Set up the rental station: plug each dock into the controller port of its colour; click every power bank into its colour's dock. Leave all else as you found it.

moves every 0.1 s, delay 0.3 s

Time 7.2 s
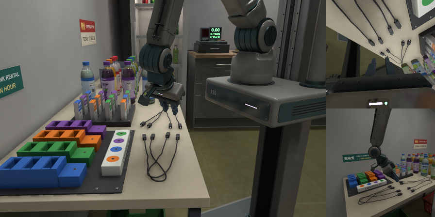C517 R510567448520578560412488545026e526440433

R506520488507485492500
R506518490506487493500
R505516491505489494500
R503509495503493496500
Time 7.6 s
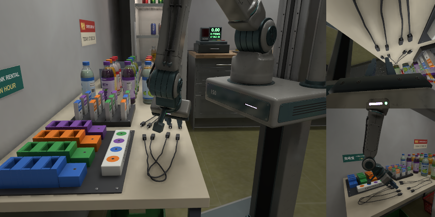C517 R513576443514569571403495523026e524452421

R501503499
hold
R500500500
R500501502
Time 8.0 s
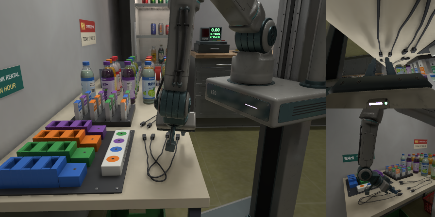C517 R514580441510564576401500512026e524458415

R501505512
R502511523
R502516522500499500500
R501517515
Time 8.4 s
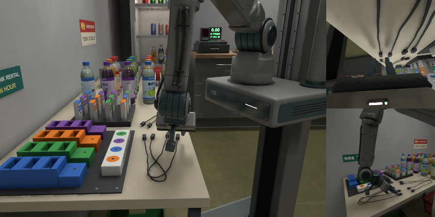C517 R514581443510564576401500513026e523458416

R500511508
R500504503
hold
R500500500500500500474
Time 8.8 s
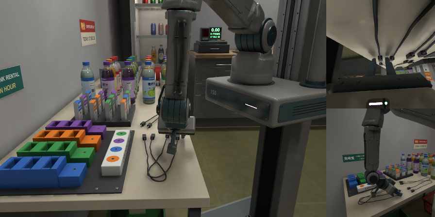C517 R515587450509564576401500512026e521463415

hold
hold
hold
hold
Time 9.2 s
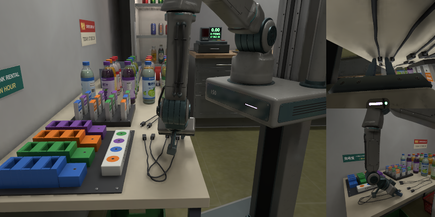C517 R515588450509564576401500512012e521463415

hold
R498487498497501502500
R495474495494501504500
R492468492489502507500
R489468488486503509500
R485469485484504510500
